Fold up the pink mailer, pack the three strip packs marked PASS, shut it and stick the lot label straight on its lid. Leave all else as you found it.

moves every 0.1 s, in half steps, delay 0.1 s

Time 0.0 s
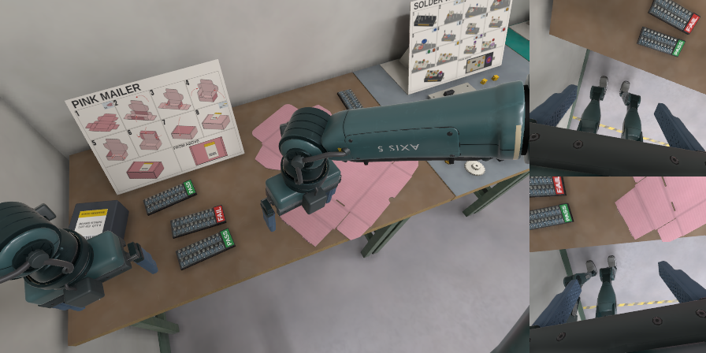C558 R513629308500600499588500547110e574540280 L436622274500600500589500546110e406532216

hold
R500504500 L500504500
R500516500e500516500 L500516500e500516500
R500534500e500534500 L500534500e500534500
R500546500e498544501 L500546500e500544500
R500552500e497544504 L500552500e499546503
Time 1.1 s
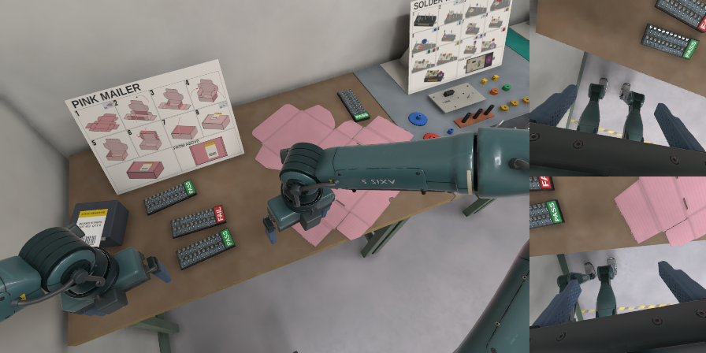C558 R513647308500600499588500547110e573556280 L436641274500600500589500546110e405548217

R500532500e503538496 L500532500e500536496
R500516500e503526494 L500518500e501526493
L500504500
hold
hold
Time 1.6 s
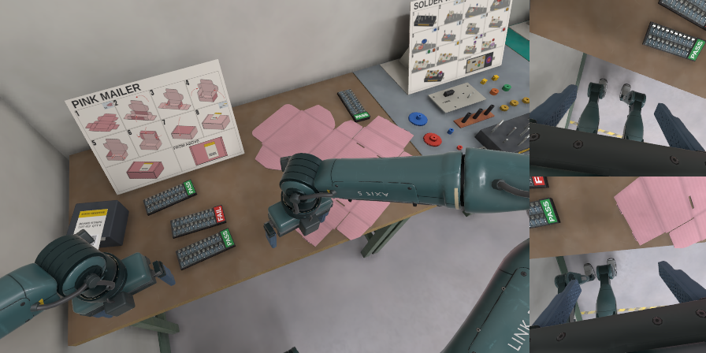C558 R513652308500600499588500547110e574564279 L436646274500600500589500546110e406556216

hold
R500502500
B500499500
B500497500
B499494499
B499491498
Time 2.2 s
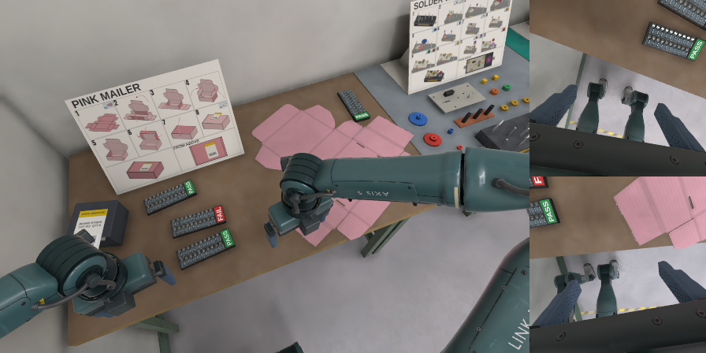C558 R514652308500600499588500547110e574563280 L436646275500600500589500546110e406556217

B499488498
B499485498
B498482497
B498480496
B498477496
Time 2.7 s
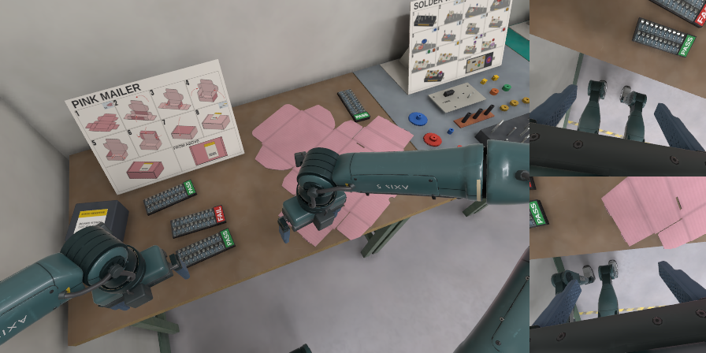C558 R521653311500600499589500546110e582563282 L444646278500600500589500545110e413556220

B498475496
B498473496
B497471496
B497469495
B497467494
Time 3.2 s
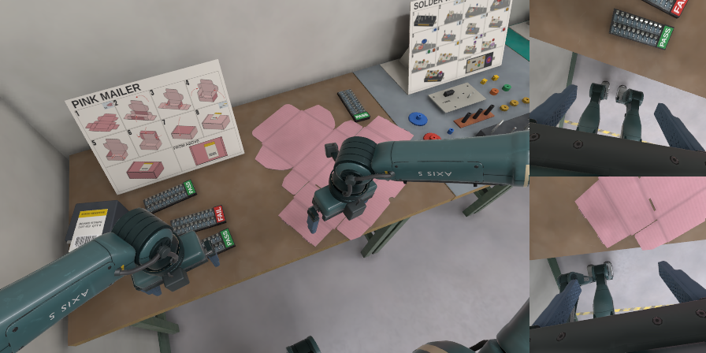C558 R537653316500600499589500545110e596563286 L459646284500600500590500544110e427556227

B497465494
B497464495
B496463494
B496463494
B496462494
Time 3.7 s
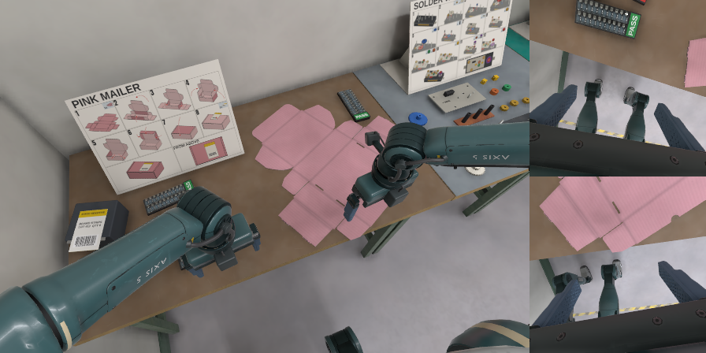C558 R558653322500600499590500543110e617563291 L479646293500600500591500542110e446556236

B497462494
B497461494
B496462494
B496462494
B496463494
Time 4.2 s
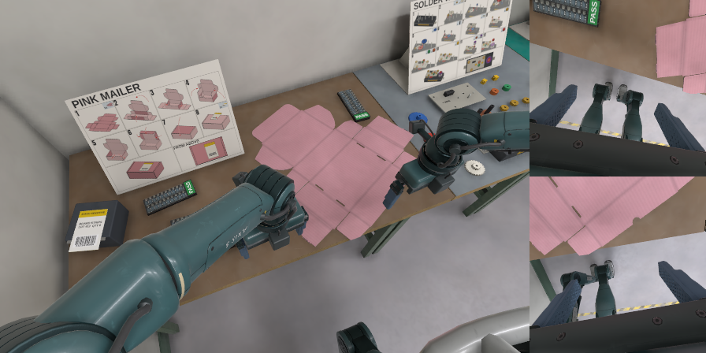C558 R581653329500600499591500541110e639563296 L502646301500600500592500540110e467556245

B497463494
B497464494
B497466494
B497467494
B497469495
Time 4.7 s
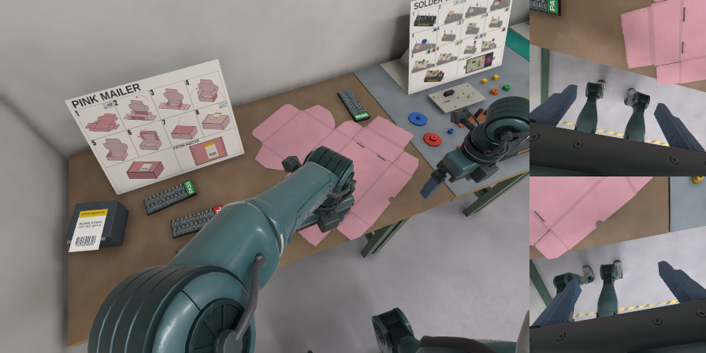C558 R603653335500600499592500538110e660563301 L523646309500600500593500538110e487556254

B497471496
B497473496
B498475496
B498477496
B498480496
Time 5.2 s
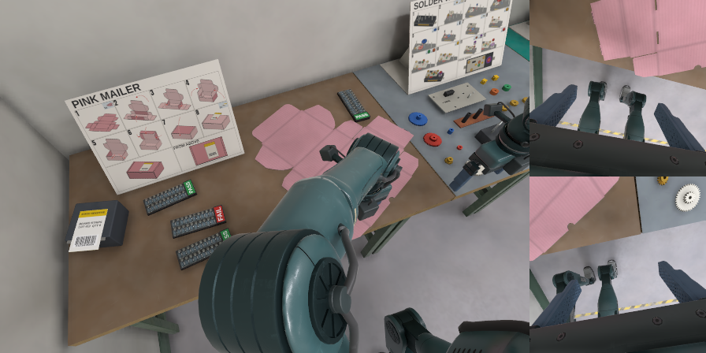C558 R620653339500600499593500537110e677563304 L540646314500600500593500536110e503556260

B498482497
B499485498
B499488498
B499491498
B500494499
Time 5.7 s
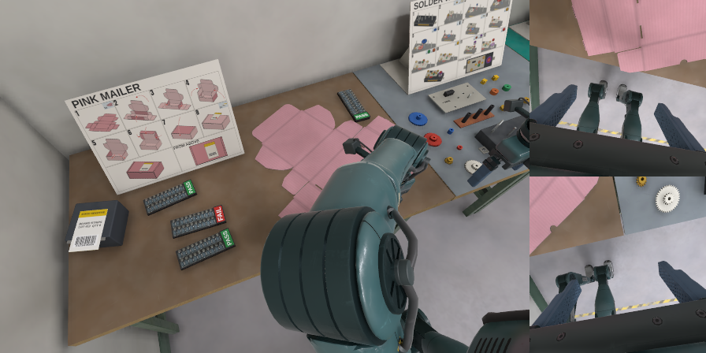C558 R631653341500600499593500536110e687563305 L550646317500600500594500535110e513556263

B500497500
hold
hold
hold
hold
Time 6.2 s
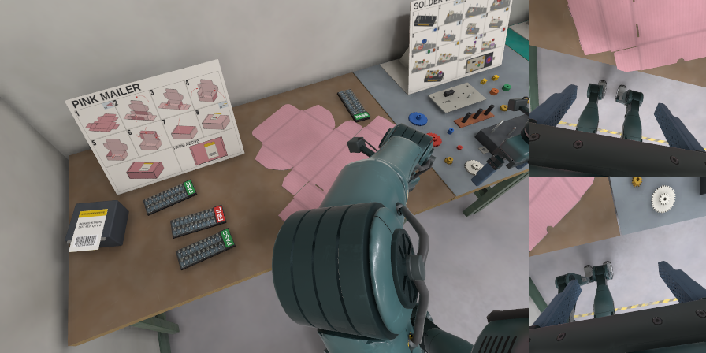C558 R632653341500600499593500536110e689563306 L552646318500600500594500535110e514556264

hold
R500500500499502503500
R498496501498510505500
R497494504498520513500e513502491
R494490505497530520500
R490486507495540525500e528508481
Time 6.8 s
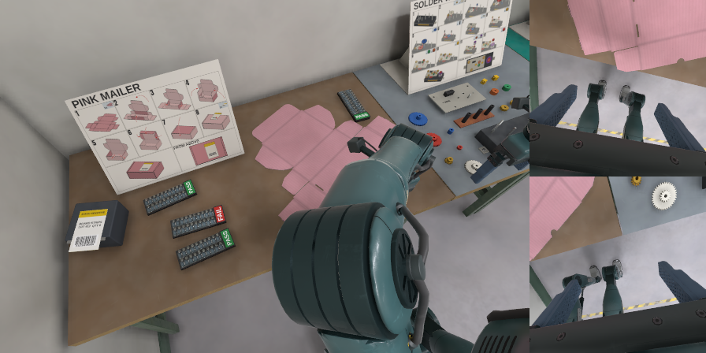C558 R632652342495600498596505528110e691564305 L552646318500600500594500535110e514556264

R488480511490550532500e534510478
R485472519486560539500e541516474
R484466526486566546500e546524471
R485458535480574553500e550530467
R487448545473580560500e551538469
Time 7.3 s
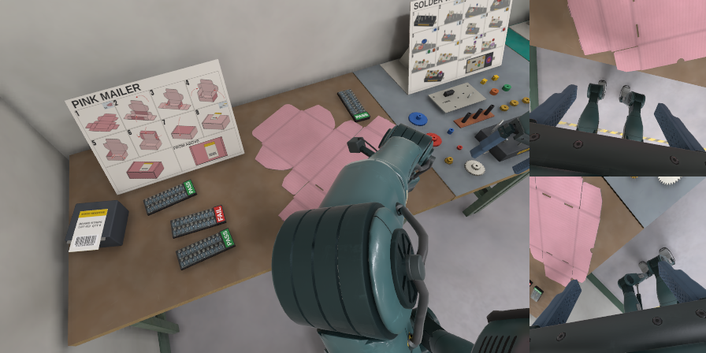C558 R628645346461592500590538476110e701568298 L552646318500600500594500535110e514556264

R494440557467584567500e553548468
R501436567460588575500e551556469
R515434576451590582500e549566472
R529436586443586589500e543574478
R541446591434582593500e536582486
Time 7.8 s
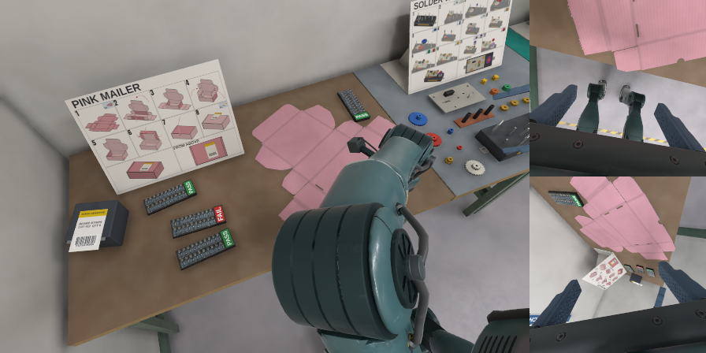C558 R628629363420554526505550413110e715582289 L552646318500600500594500535110e514555264

R552462595426578600500
R557484592421572603500
R551512588414564606500
R536540582407556607500
R515570576401546608500
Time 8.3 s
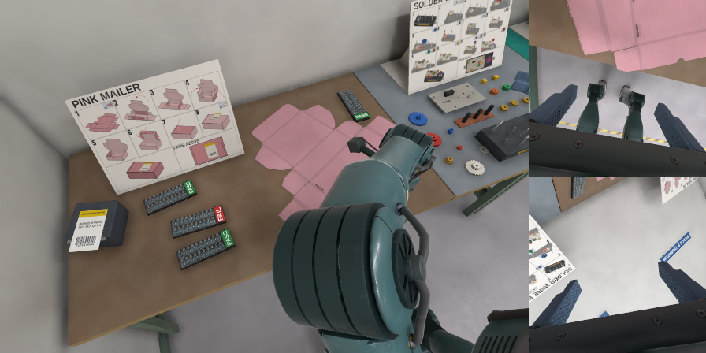C558 R642622388425510566439450438110e721605289 L552646318500600500594500535110e514555264

R485588562398538603500
R448598543397530597500
R424604527395528584500
R419602518398528567500
R431582511409528546500e444534557
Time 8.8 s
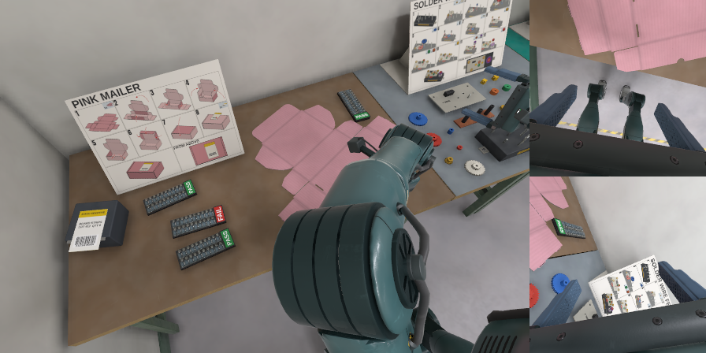C558 R634647403442523578513408536110e712627301 L552646318500600500594500535110e514555264

R446564504420528528500e450512551
R457546495430526514500e453498547
R469532489439524505500e457488543
R480518483447522498500e461482538
R485508481452520496500e467482531
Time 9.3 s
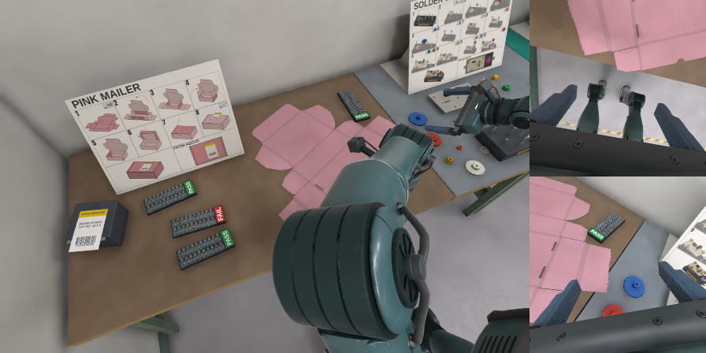C558 R619663403451562561549461578110e698630315 L552646318500600500594500535110e514555264

R488502477456518494500e467480528
R491496473461516494500e467476528
R492492472466514491500e472474524
R495490473470514491500e473476521
R495486473475512491500e475480517
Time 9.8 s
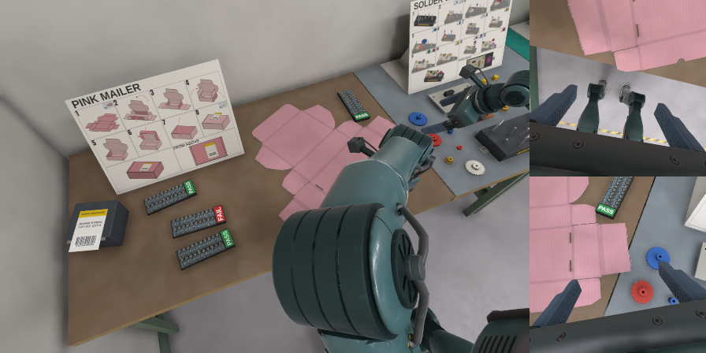C558 R616663396464585539561490578110e690624323 L552646318500600500594500535110e514556264

R497486477479510491500e479478516
R499486480482508491500
R501488484487506493500
R501490488491504496500
R501494493494502497500
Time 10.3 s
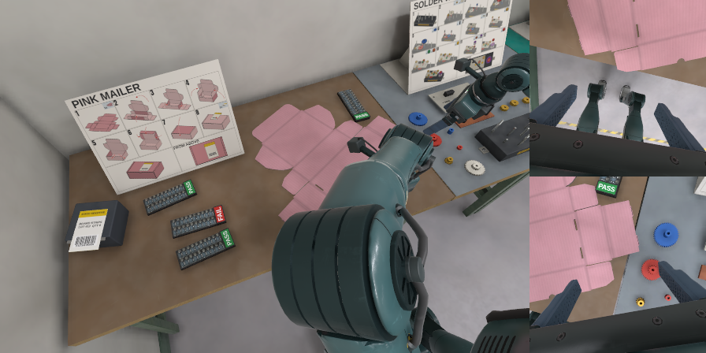C558 R615659390475594525568499573110e685619327 L552646318500600500594500535110e514556264

hold
hold
L530500505502482486500e480512506
L558500508505464470500e471520509
L565498511504458464500e478516505
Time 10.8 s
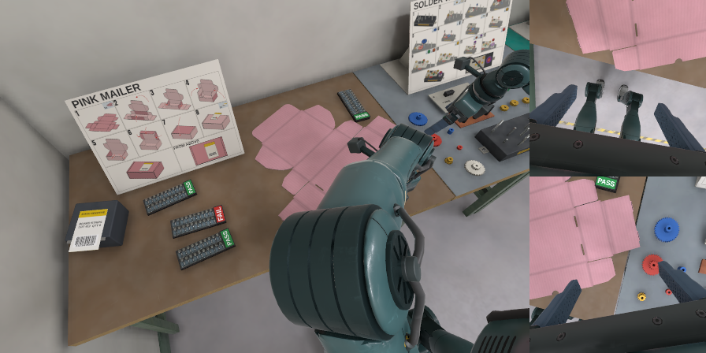C558 R615658389477595522569500572110e684618328 L554646318505600501592495540110e513557264

R500502500 L563492512501458463500e488512502
L564486514498456462500
L562484515497454463500
L558480517494454463500
L558474519490454460500
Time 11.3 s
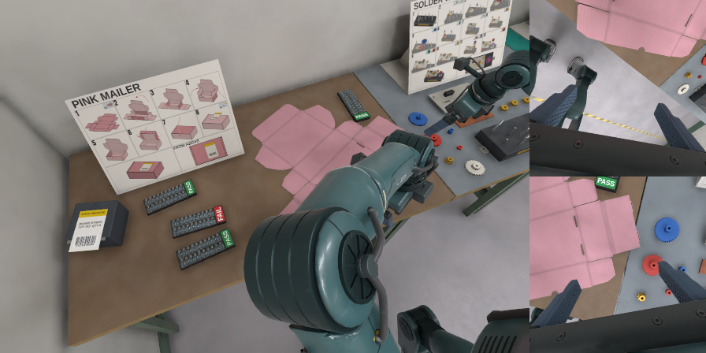C558 R615659390477595522569500572110e684618328 L572643322536593510560469573110e509560265

L556470520488452459500
L552468522485450458500
L546464523481450456500e489508501
L541460526479448452500
L538458530477446451500
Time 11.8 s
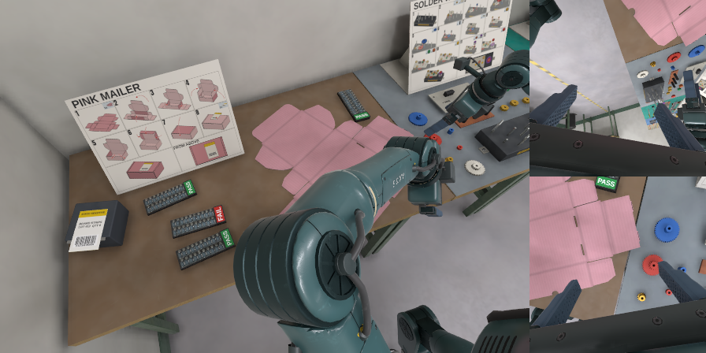C558 R615659390477595522569500572110e684618328 L587635327563575522506467594110e506563266

R500500500500502500500 L532458531472448451500
L526456532469448449500
L519456535468448447500
R500500500 L511456537464448444500
L502458538461448443500
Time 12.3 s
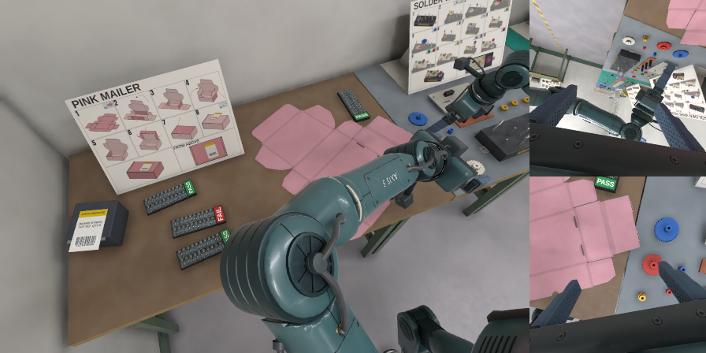C558 R615659390477595523570500572110e684618328 L596623336577549541450506586110e502568268

L494462539459446440500
L486468539459448438500
L477474539456448437500
L473478539454448438500e473562512
L467486536456450437500e473574514
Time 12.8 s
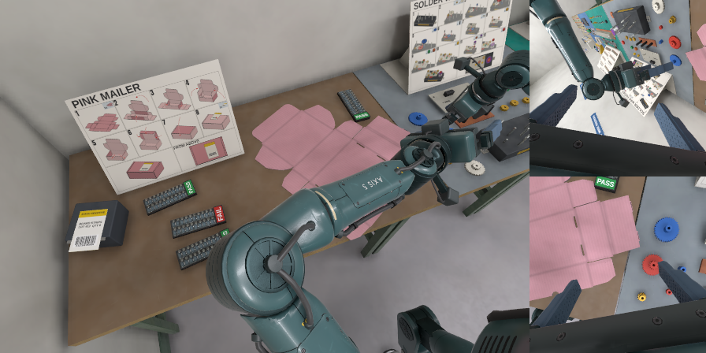C558 R615659390477595523570500572110e684618328 L593613347571527565439569539110e495579270

L460496532455450436500
L456504528455450436500
L456512523457450435500
L451520519457448435500
L449528515459448438500e499552507
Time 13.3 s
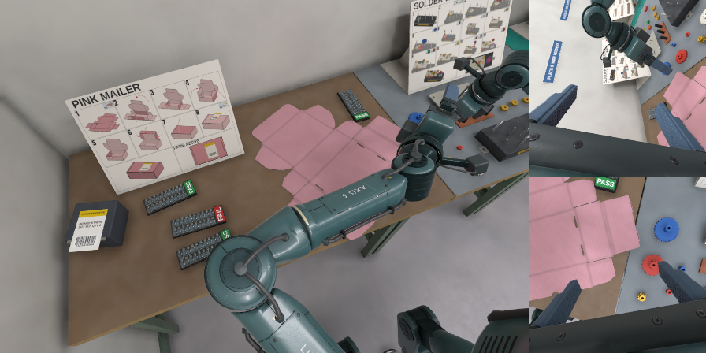C558 R615659390477595523570500572110e684618328 L582612356549522584490598480110e490599273

L450534508459450440500e500548504
R500500500 L453538500460450442500e503546505
L453544493461448443500e505540504
L455548487463448447500
L458552481465448451500
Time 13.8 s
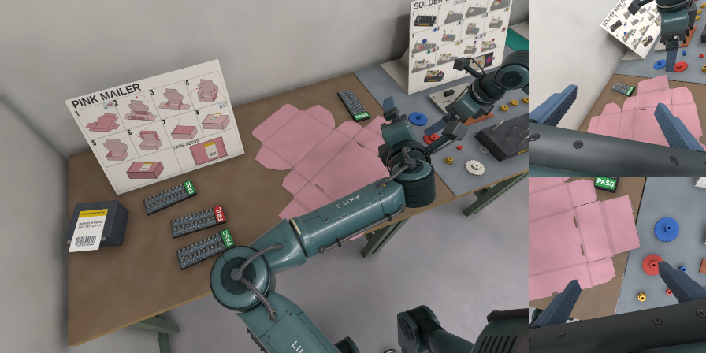C558 R615659390477595523570500572110e684618328 L568622357522537590558569457110e490612274

L462552475465450455500
L465552468467450459500
L468552465468450460500
L471550461470450464500e504522500
L473546458473452469500e504514500
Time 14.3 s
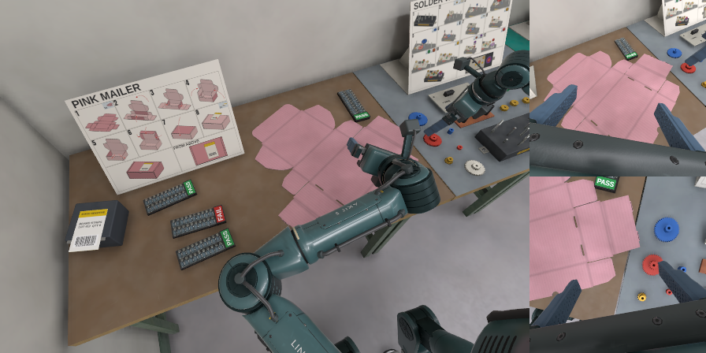C558 R615659390477595523570500572110e684618328 L557637350502560580596523481110e491622274

L476544454473452474500e503508501
L478542453474454475500e502512499
L479538452475456479500
L482534448476456483500
L484532448477458487500e501496502
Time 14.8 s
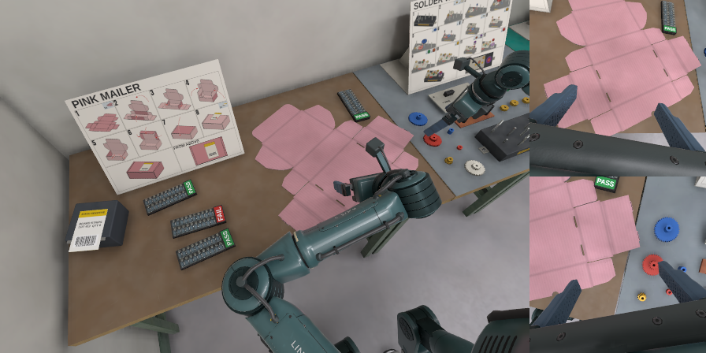C558 R615659390477595523570500572110e684618328 L550649337489580559597496523110e492627274

L484528448478458489500e494474501
L484524448477460491500e491468500
L486522447478462493500e490468498
L487518446479462495500e490464498
L487514450482466496500e492466497
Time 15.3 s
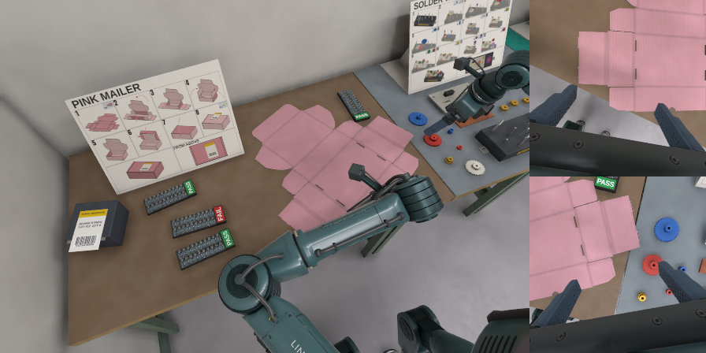C558 R615659390477595523570500572110e684618328 L546657323480592535580495560110e491622274

L493508470488478499500e496478500
L497502490
hold
hold
R471522527507500510475 L472522528508500507475e492480493
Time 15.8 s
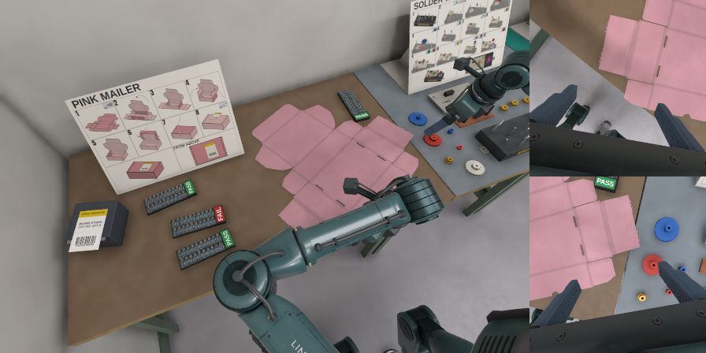C558 R615659390477595523570500572110e684618328 L544659316476594522569500573110e490617274

R440544554516498517460 L441542556516500517460e486486487
R429556562518498518460 L429548567519500519460e485504485
R431554561519500519460 L431548566518500518460
R432552560520500521460 L431546566519500519460
R431550561520500521460 L432546565519500519460
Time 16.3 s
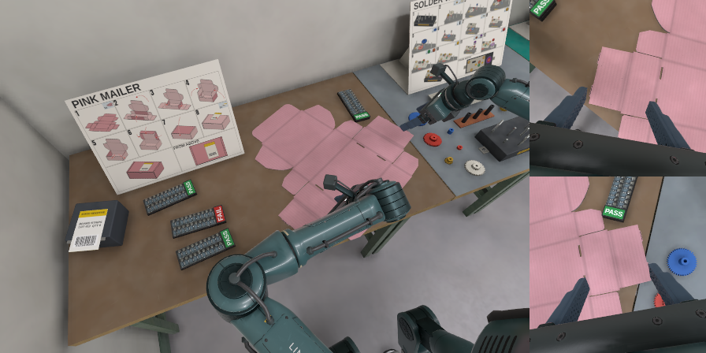C558 R601670402464587534569500572080e674625330 L530668329464587534568500573080e487616271

R432554560519500519460 L434548564519502519460
R435552557518500518460 L435546561518502518460e502518499
R445550549515500515460 L446544551515500515460e506516503
R455546539510500511460 L457540543510500511460
R467542531507500505464 L468540533505502506465
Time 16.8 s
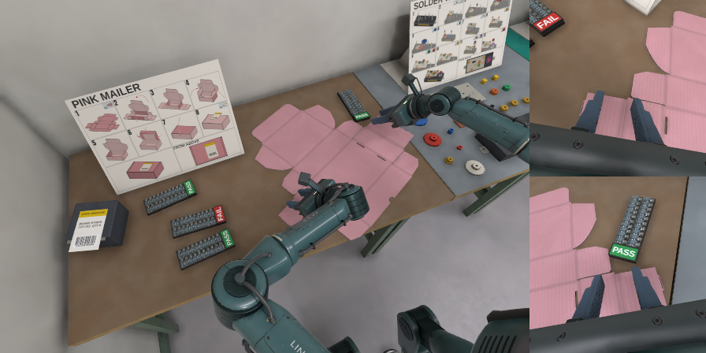C558 R584684418450573546568501573035e655635332 L512681346450573546568500573035e488622271

R477538521 L477536521
R488522511 L490522512
L499506503502500499500
R500500500
L500500500
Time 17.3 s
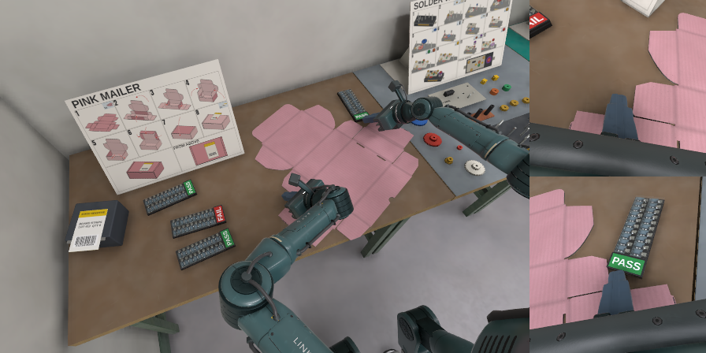C558 R578691423448571548568500573000e640636330 L507688351449571548568500573000e489626271

R500504500
R500512500 L500510500
R500520500 L500520500
R501524502 L500526500
R498524501 L502524499
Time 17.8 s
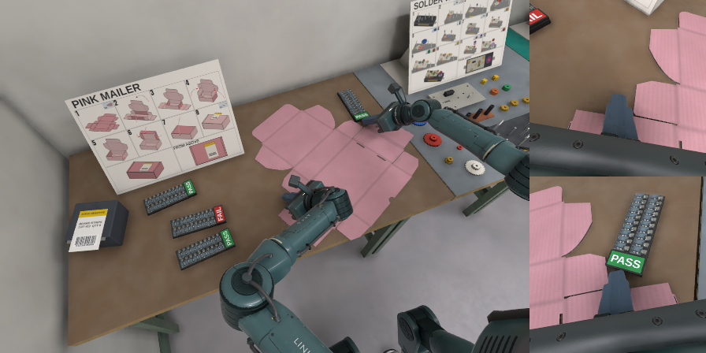C558 R578693423449571548568500573000e638637330 L507690351449571549568500573000e489627271

R499520498 L501514502
hold
R499522498497500499500
hold
hold
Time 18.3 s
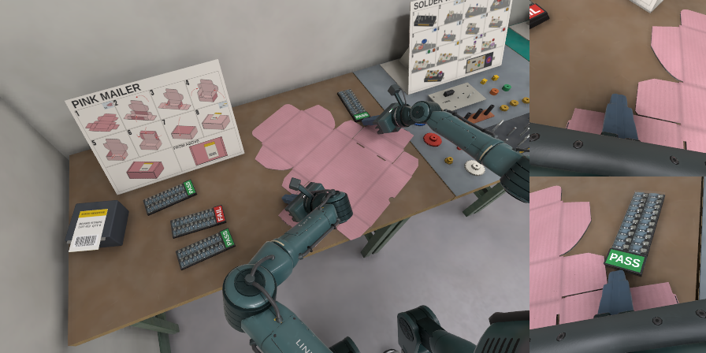C558 R578694423448570549568500573000e635637329 L507692351448570549568499573000e490628271

R502512495499502498500 L504510495497502499500
R504508482499504498500 L506506490
R509504466497506499500e581510505 L507504483496506497500e489490492
R516502453497508499500 L504502478496510497500
R524502442497512499500 L497502477497512499500
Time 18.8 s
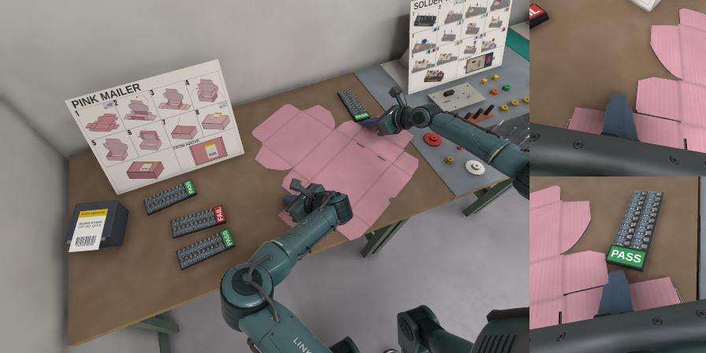C558 R579694420450570551571499571000e647639330 L508692350449570550570500571000e489627270

R529504435497516499500 L492502480497516499500
R535508425497518499500 L491502478497518499500
R537508424498518501500 L492502477499518498500
R535508421497518499500 L493502479499520498500
R534508419497520499500 L493502479497520499500
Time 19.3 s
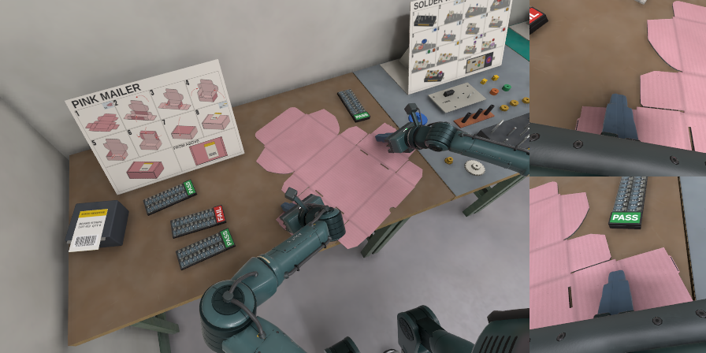C558 R587693402457570558580500559000e670641326 L506691344458570558580500560000e482625263

R533508422497520499500 L496504480497520499500
R533508422497520499500 L498504479497518499500
R532508420497520499500e535510477 L497506477497518499500
R532508422497520499500 L497506477498518501500
R526510437497516499500 L500506478498514501500
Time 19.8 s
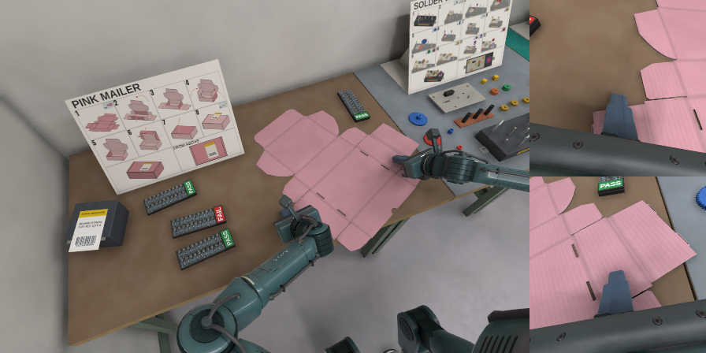C558 R596693380469570565590500543000e684645319 L505691339469570564590499543000e475623253

R519510450497510499500 L501506481497510499500
R512510471498506496500 L502506487
L506506495497502499500
R501508497
R501508497497500499500
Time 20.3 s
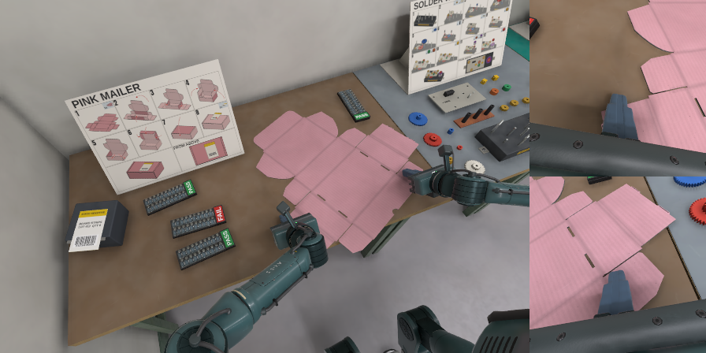C558 R600693369475570567594500535000e687647316 L505691335474570567593500536000e473623249

R500506500
R496490514497498499500
R489470531495494498500
R478464552495486498500
R470474568494478497500
R466486581493474495500
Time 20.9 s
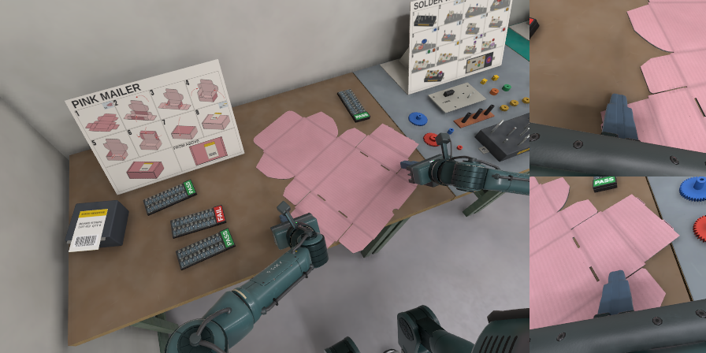C558 R598688376472572563591500541000e685644319 L505691335474570567593500536000e473623249

R461490588492472493500e446470540
R458490592492470493500e433468540 Le501494506
R458490592491472496500
R460502584494476497500
R464516573495480496500
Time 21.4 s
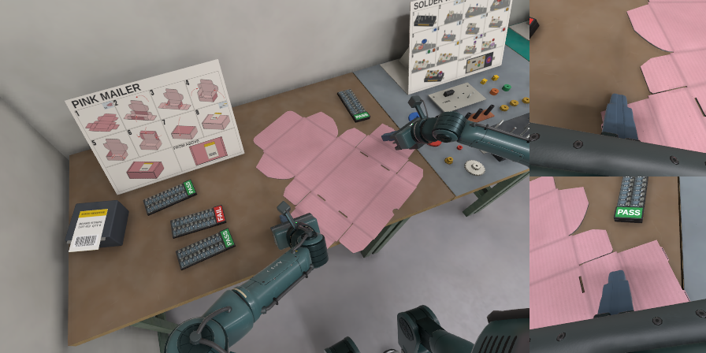C558 R587686400461579548578500563000e668637329 L505691335474570567593500536000e473622249

R470530554496486497500
R477540537497492499500
R486542521
R494538505
R500524500
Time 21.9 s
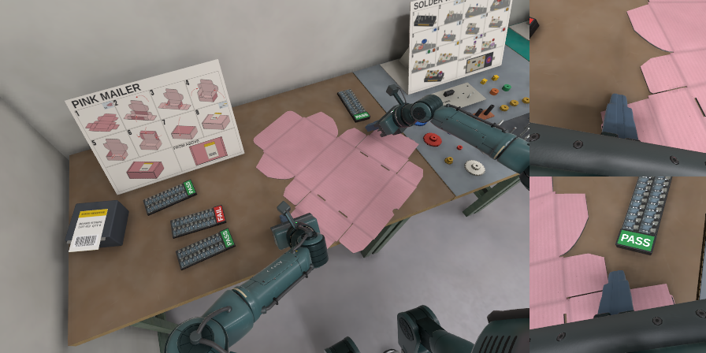C558 R579693414457581541569501572000e646637331 L505691335474570567593500536000e473622249

hold
hold
R503512492
R505510484499502498500
R511510474498504496500
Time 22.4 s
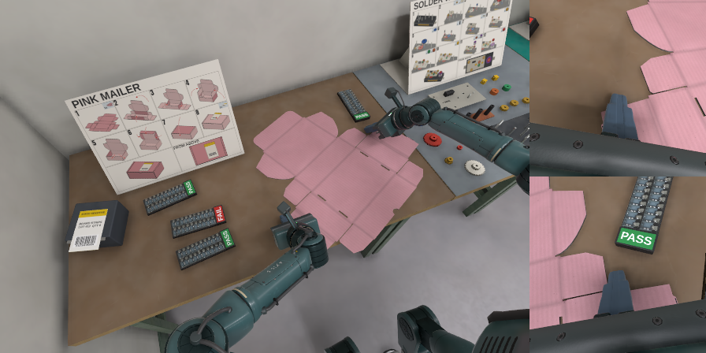C558 R579694414457580542570500572000e646638331 L506691335474570567593500536000e473622249

R516510467496506497500
R524510460497510499500
R529512453496512497500e564502493
R535514446496514497500
R538514439495516498500
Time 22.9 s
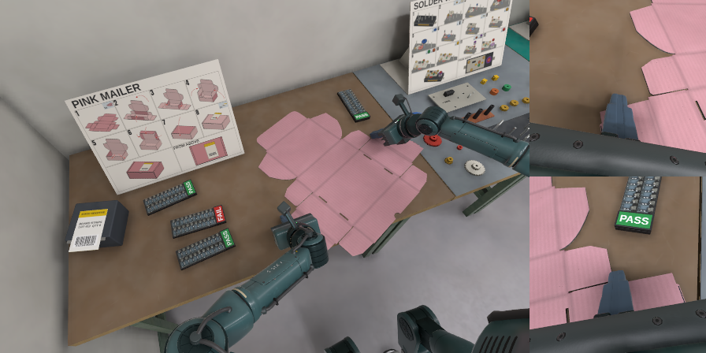C558 R584694406460580546575499566000e659639330 L506691335475570567593500536000e473622249

R536516436495516498500
R534516435496516497500
R533516433496518497500
R531516434495518498500
R527516431493518499500
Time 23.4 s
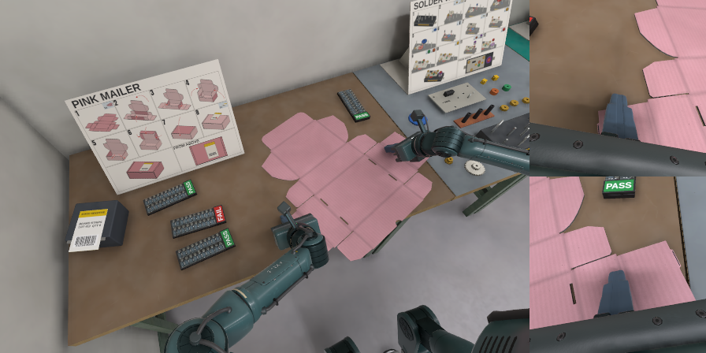C558 R592694391468579552585499553000e675641325 L506691335475570567593500536000e473622249

R527516431495518498500
R525516431495516498500e526506484
R521516432495516498500e520504487
R518516443496514497500
R513518455496510497500
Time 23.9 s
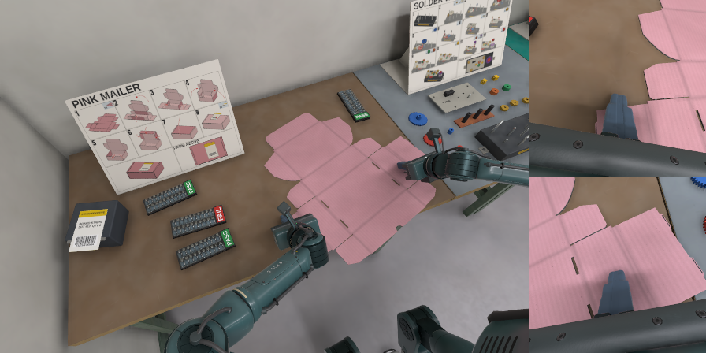C558 R599694375476580555592500539000e683642321 L506691335475570567593500536000e473622249

R508516473
hold
R503516489
hold
R502514495
R501498506495498498500
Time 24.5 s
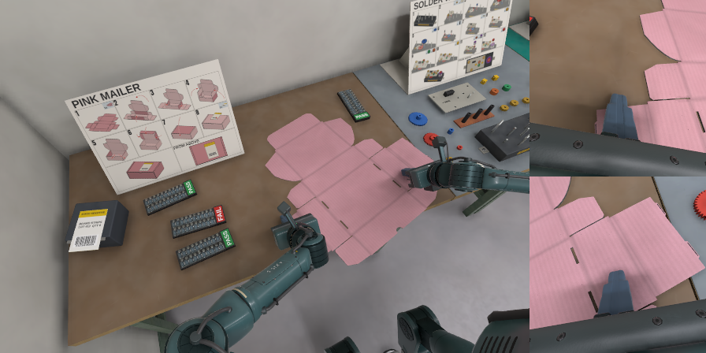C558 R600694370479580557594500535000e684643320 L506691335475570567593500536000e473622249

R499478523495494498500
R495466550497490499500
R491472565496484497500
R490482580494478497500
R487488588494476497500
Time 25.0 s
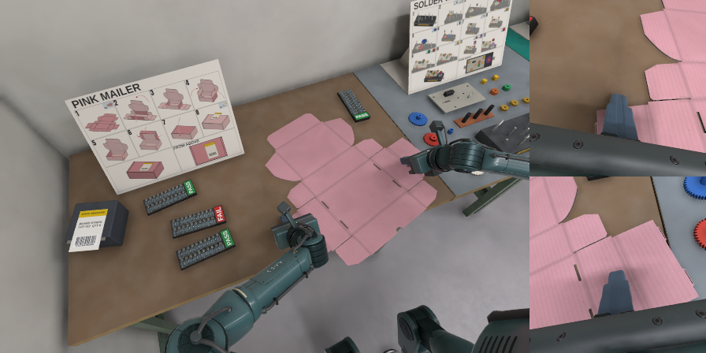C558 R599689379476582552590500543000e682639323 L506691335475570566593500536000e473622249

R487500583496478497500
R488514572497482499500
R492526554497488499500
R494534535499494498500
R496534518e480506504
